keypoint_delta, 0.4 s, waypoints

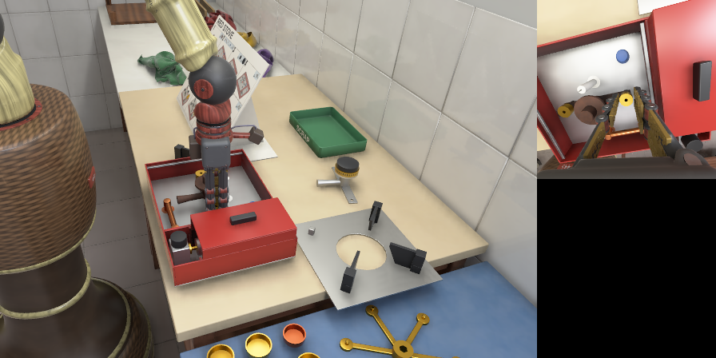R -80 577 701, 0 100 1, 19 1 -98, 30. Base. Camera 632, 3 58 81, 100 -5 0

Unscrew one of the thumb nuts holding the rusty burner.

R500500501512499491488499507 B500500500
